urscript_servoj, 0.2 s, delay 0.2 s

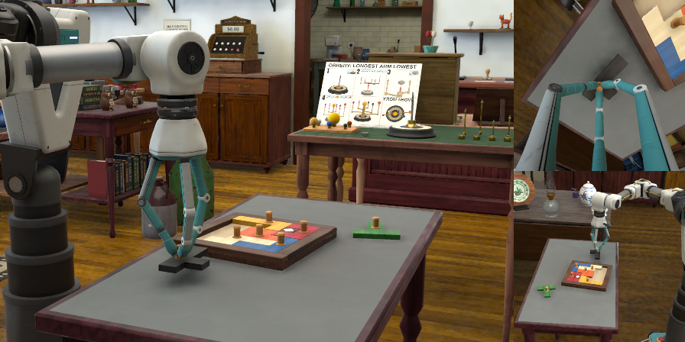R joints 76 71 -73 132 84 -93 51, 462 -305 848, 0 0 -100, 99 15 0, 6, tips 0 -9 198, 8 5 199, -8 5 198. Torso joints 283. Base. Camera 872 -1248 1166, -29 94 -19, 96 29 0
servoj([1.3238, 1.2436, -1.2801, 2.3050, 1.4623, -1.6205, 0.8907])
rq_move(247)
set_thumb([0.000, -0.009, 0.198])
set_index([0.008, 0.005, 0.199])
set_middle([-0.008, 0.005, 0.198])
set_torso([0.283])
set_base([0.000, 0.000, 0.0000])

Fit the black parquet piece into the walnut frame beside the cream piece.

servoj([1.3883, 1.0033, -1.2571, 2.3969, 1.5133, -1.7321, 1.3538])
rq_move(239)
set_thumb([0.000, 0.006, 0.192])
set_index([-0.012, -0.007, 0.189])
set_middle([0.013, -0.007, 0.189])
set_base([0.000, 0.000, -0.0004])
